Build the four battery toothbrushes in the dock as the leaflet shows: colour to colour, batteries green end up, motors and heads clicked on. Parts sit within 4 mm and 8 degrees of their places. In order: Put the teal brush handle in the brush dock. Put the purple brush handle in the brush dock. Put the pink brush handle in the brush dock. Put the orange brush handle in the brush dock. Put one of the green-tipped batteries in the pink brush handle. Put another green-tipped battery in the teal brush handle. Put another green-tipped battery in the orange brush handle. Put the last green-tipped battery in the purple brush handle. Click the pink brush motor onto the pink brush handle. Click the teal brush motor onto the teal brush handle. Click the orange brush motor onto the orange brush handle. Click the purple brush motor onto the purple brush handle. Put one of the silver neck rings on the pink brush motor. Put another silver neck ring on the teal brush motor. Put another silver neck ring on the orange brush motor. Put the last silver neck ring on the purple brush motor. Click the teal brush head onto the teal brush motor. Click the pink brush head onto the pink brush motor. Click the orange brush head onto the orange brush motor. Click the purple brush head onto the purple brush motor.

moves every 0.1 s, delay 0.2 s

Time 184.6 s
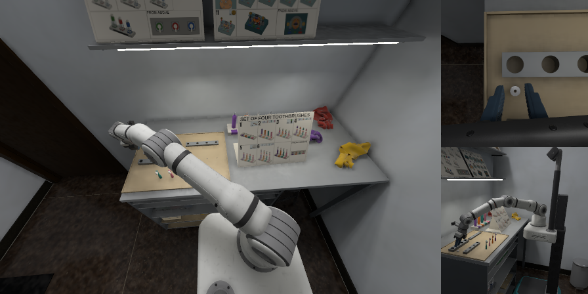C550 R382676393495594534599500515030e456590322

R500521500
R500520500
R501517499
R500511500
R500505500
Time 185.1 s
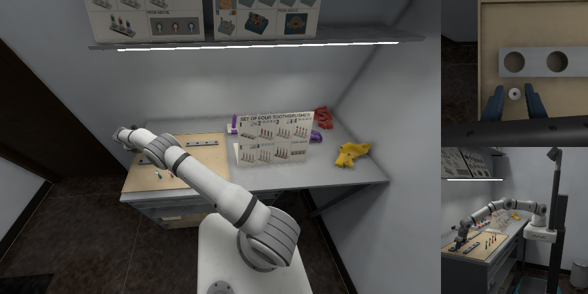C550 R382685393495594534599500515030e455596322

hold
hold
R500500500500500500470
R500500500
hold
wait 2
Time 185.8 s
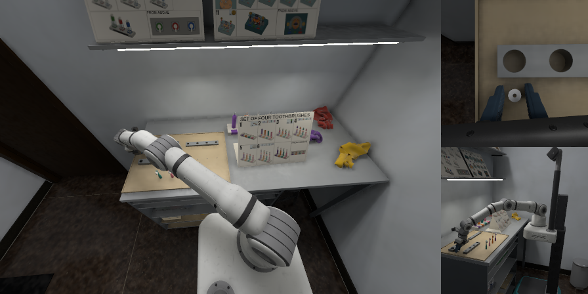C550 R382687393495594534599500515022e455598323

hold
hold
hold
R500490500
R502480501
R511472504500501500500
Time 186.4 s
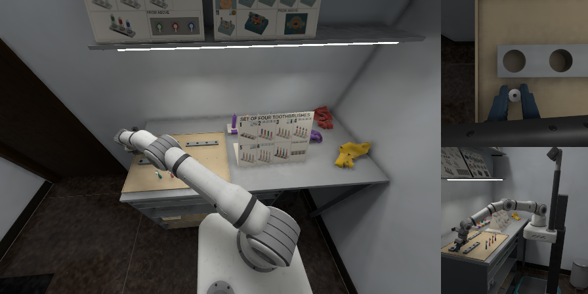C550 R382687393495594534599500515017e455596322

R522471508
R535476513500502500500
R545484516500502500500
R549488518499503500500
R549488518499503500500
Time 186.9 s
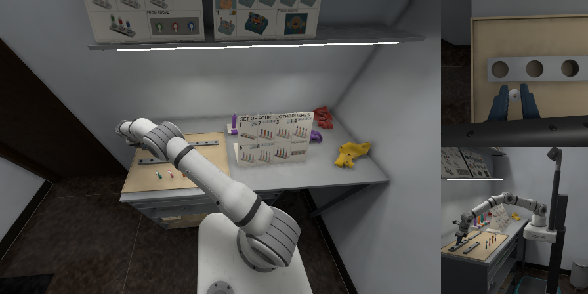C550 R393673397495594535599500513017e463578325

R549488518500503500500
R549488518500503499500
R549488518500503499500
R548488518500504500500
R549488518500504500500
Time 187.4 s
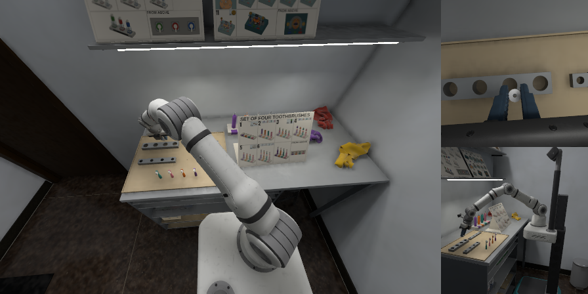C550 R420667407497594535600500508017e477563329

R549488518500504499500
R549488518500504499500
R549488518500504500500
R549488518500504500500
R549488518500504500500
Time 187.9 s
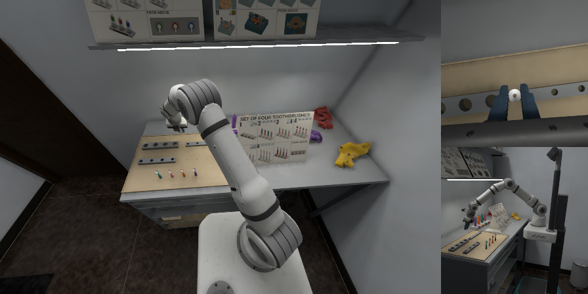C550 R447661417500594535600500500017e492553333

R548488518500504499500
R549488518500505499500
R549488518500505500500
R549488518500504500500
R549488518500504500500
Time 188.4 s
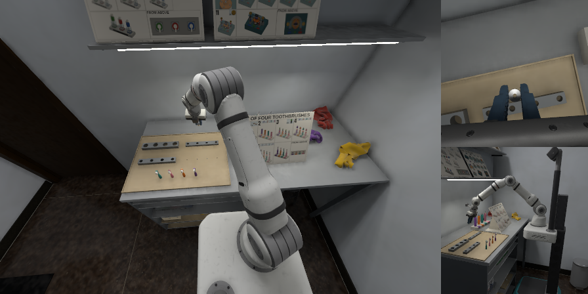C550 R474654426503594535600500492017e506548335

R549487519500505500500
R549488518500505499500
R549488518500504499500
R548488518500504500500
R548488518500504500500
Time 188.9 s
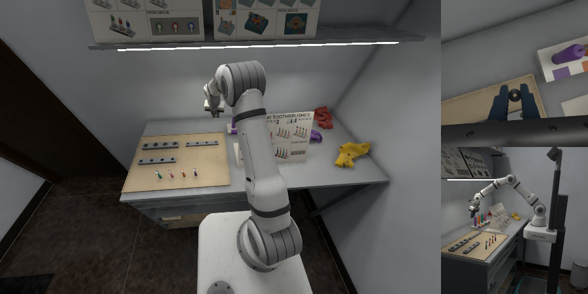C550 R501648436506594534599500484017e518547338

R544490516501504500500
R538493514501503500500
R526500509500502499500
R514507505
R505507502
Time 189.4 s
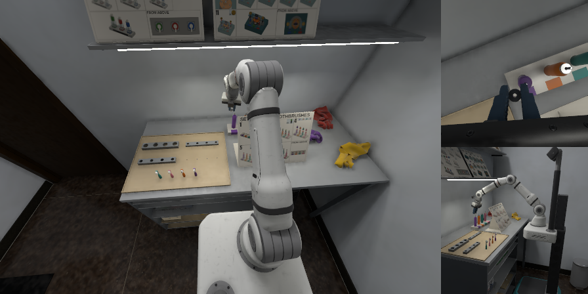C550 R525643445508594534597500477017e528548342

hold
hold
hold
hold
hold
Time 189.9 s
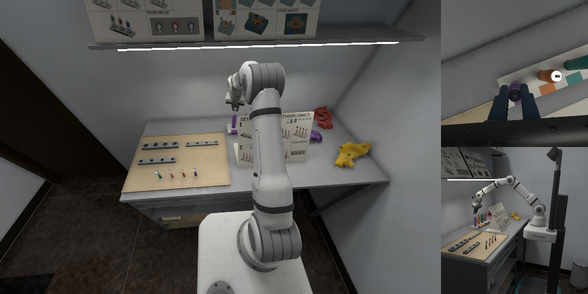C550 R527645445509594534597499477017e529549343

hold
R500500499
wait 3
R500503500
R500507500
R500509500
R500507500
hold
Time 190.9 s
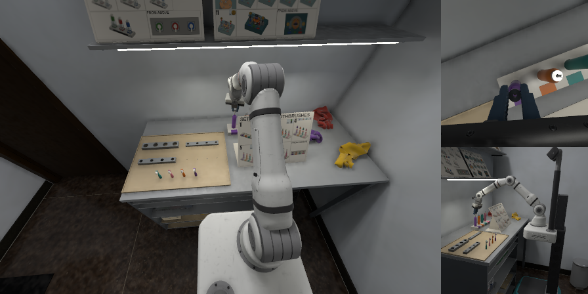C550 R527647445509594534597499477017e529550343

hold
R500500499
hold
R500501500
R500505500
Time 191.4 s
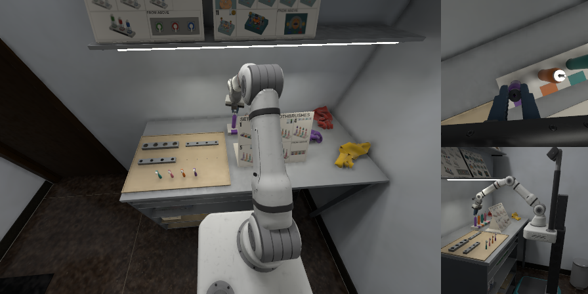C550 R527649445509594534597499477017e529551344

R500511500
R500512500
R500509500
hold
hold
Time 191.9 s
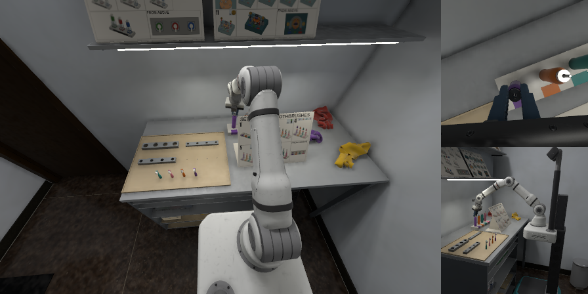C551 R527653445509594534597499477017e528553345

hold
R500500500500500500513
hold
hold
hold
hold
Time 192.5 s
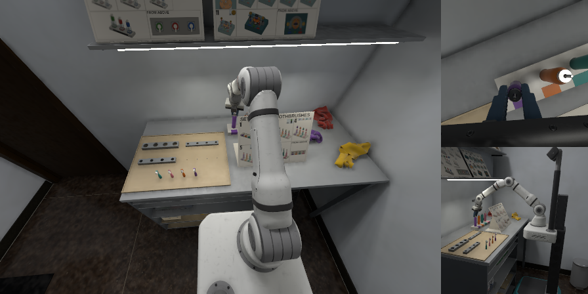C550 R527654445509594534597499477028e528553345

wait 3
R499488499
R497476497
R491470491501501500500
R483472483501502500500
R473483475501503500500
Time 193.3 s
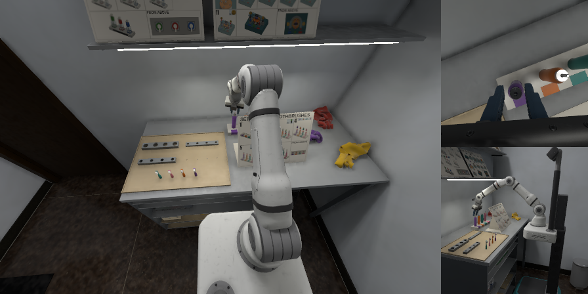C550 R526647444509594534597500477030e528548341

R465497469501503500500
R462506466502503499500
R462508465502502499500
R462508465502502500500
R462509465502502500500
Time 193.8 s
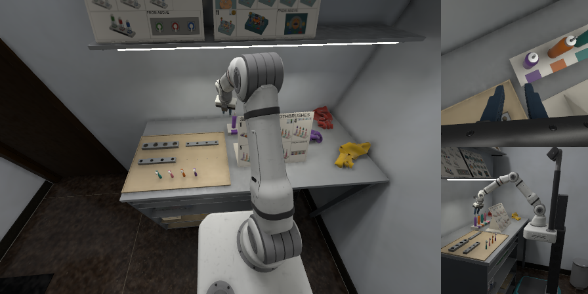C551 R509643429511592537596500472030e519539330

R462510465501502499500
R462509465501502499500
R462509465502501500500
R462510465502501500500
R462509466
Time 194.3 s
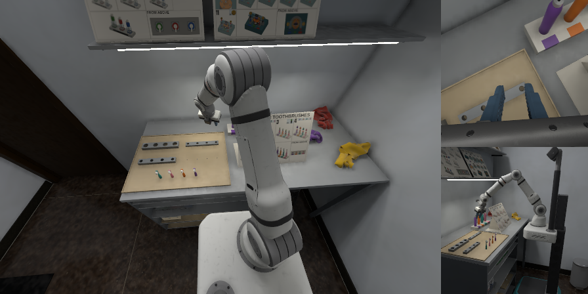C550 R488648410513591539595500468030e509535321

R462509466501500499500
R462509465502500499500
R462509465502500500500
R462509466502500500500
R462510465
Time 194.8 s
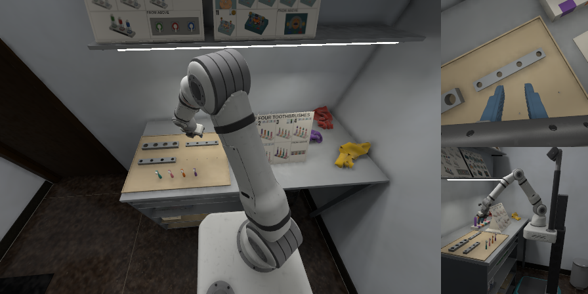C550 R466653392514589543595500468030e497535314

R461510465501499499500
R462509466502499499500
R462509466
R462509465501500500500
R462509465502499500500
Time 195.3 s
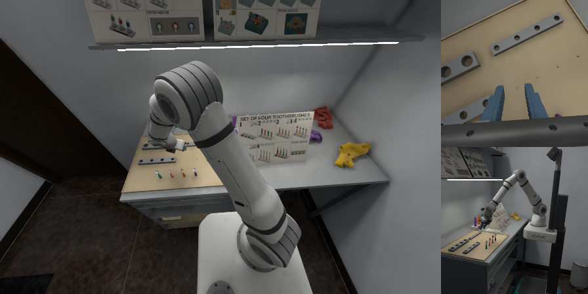C550 R445658373515588546595500468030e483539306

R462509466502499500503
R463509466502500499500
R465509469
R472507475501500500500
R482504483
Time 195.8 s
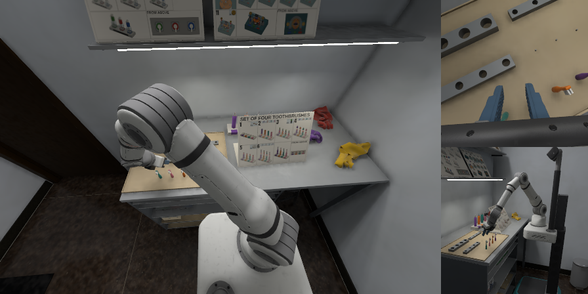C550 R424663354516586549595500469033e470545297

R492502492
hold
hold
hold
R500509500
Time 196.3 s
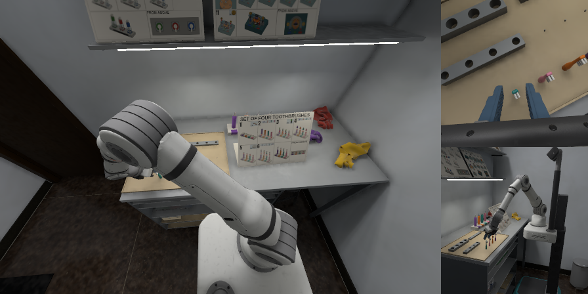C550 R418665348516585549595500469033e467547294

R500520500
R499529501
R500533501
R500532500
R500528500
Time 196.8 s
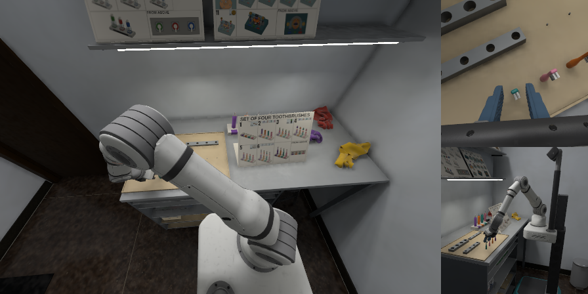C550 R417676349516586549595500469033e462554297

R500520499
R500513500
R500506500
hold
hold
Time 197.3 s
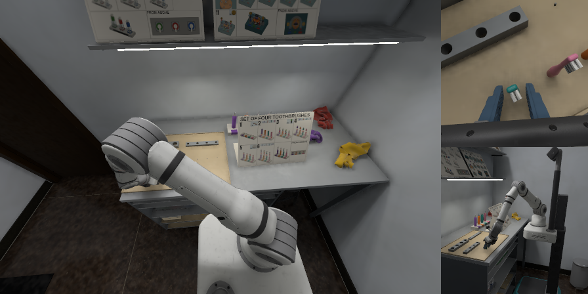C550 R417686349516586549595500469033e457561298

R501499500500500500467
R500500500
R500500500
hold
hold
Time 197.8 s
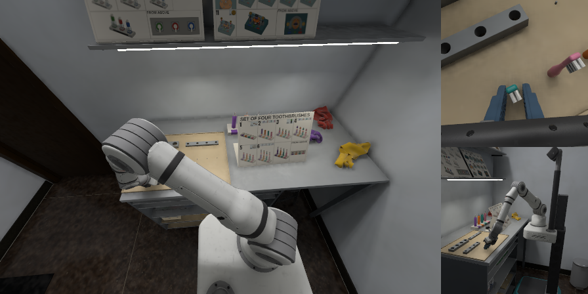C550 R417686349516586549595500469014e458561298

hold
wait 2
R500490500
R500481500
R502473500
R504468502
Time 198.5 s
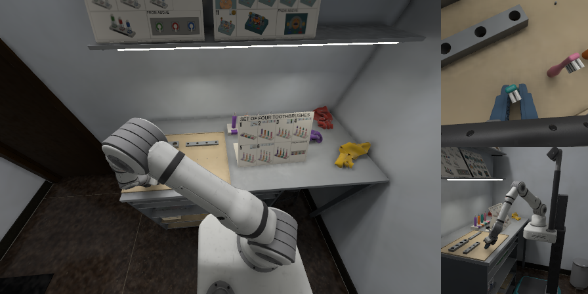C551 R418683349516586549595500469013e459558298

R513463509
R523461515
R533468522
R539477526
R542483528500501499500
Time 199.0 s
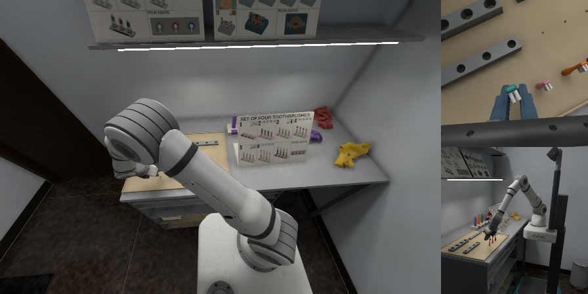C550 R425665353515586549595501469013e472544298

R543484529
R543485529501502500500
R543485528
R543485528500502500500
R543484529
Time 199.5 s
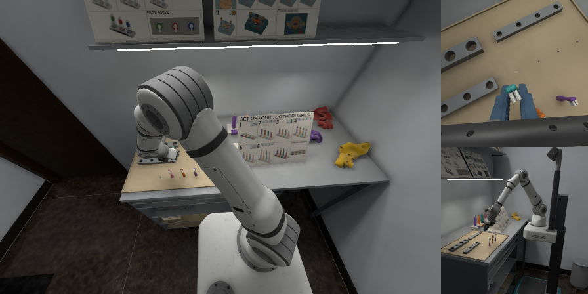C550 R448656369517585549594501467013e488534303

R543485528500502499500
R543485528
R543484528500502500500
R543484528500503500500
R543484529
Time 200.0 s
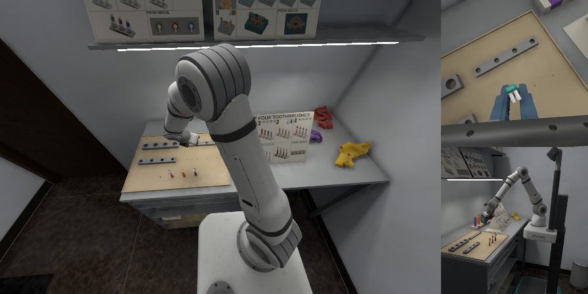C550 R472648384518586548594500465013e503529307

R542485529
R543485528501502500500
R543485528
R543484528
R543484529500501499500
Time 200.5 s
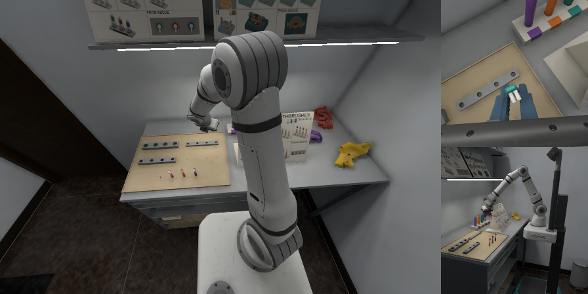C550 R495639399520585548592501461013e515526310

R543485529
R542485529
R542484528
R543484528
R543485528500499500500
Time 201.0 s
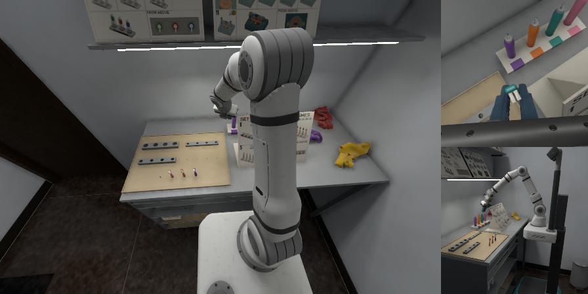C550 R519631415521585548592500460013e525527314

R543485529
R543485529501498500500
R543486528
R543492529500498499500
R542500529500498499500
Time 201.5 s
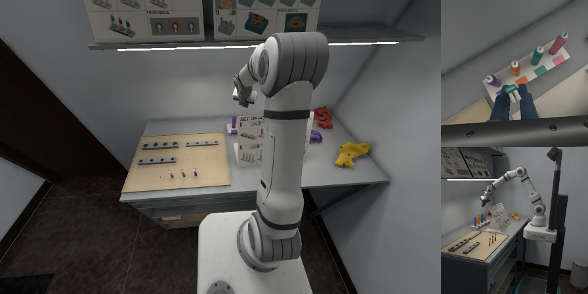C550 R543623430520585548593500462013e535530321

R539514527500498500500
R534527523501498500500
R524539516501498500500
R514544509
R506536504
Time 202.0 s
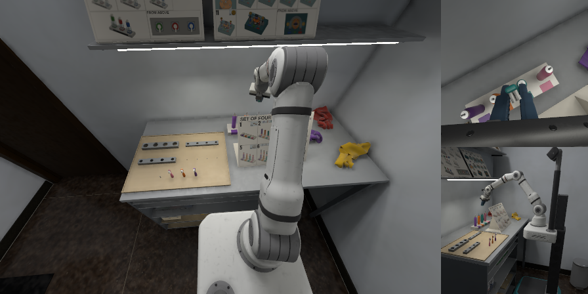C550 R564630444518585549594500466013e544540334

R502525501
R500513499
hold
hold
hold
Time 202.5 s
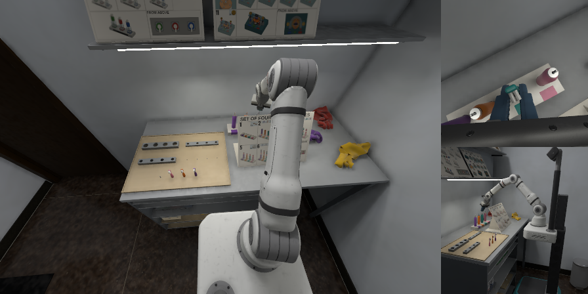C551 R567644446518585549594500466013e545545339

R500503500
R500507500
R500508500
R500507500
hold
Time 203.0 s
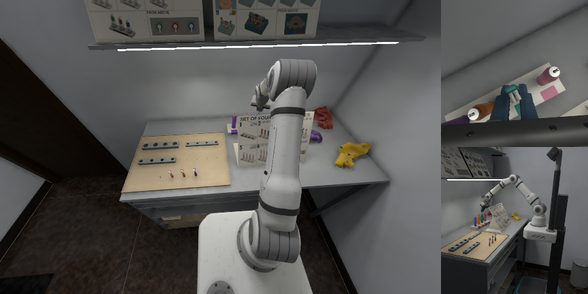C551 R566647446518585549594500466013e545546340

hold
hold
R500506499
R500511500
R500515500
R500514501
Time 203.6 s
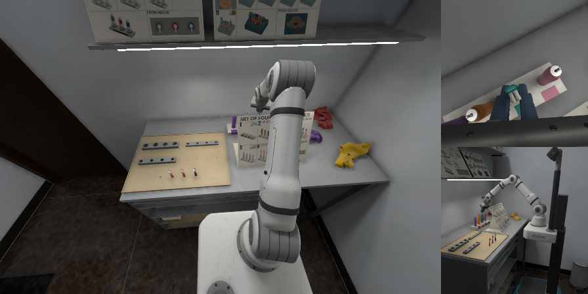C550 R567649446518585550594500466013e545548341

R500513499
R500508500
R500505499
R500501500
R500498500
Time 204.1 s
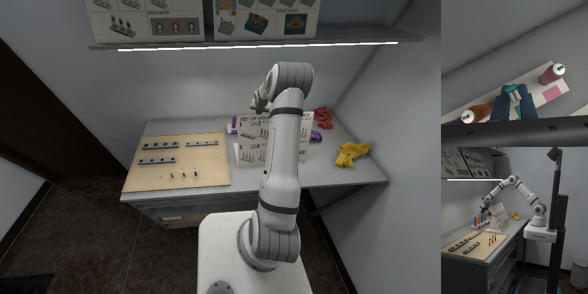C550 R566651446518585550594500466013e545548342

R500495500
hold
hold
R500502500
R500505500
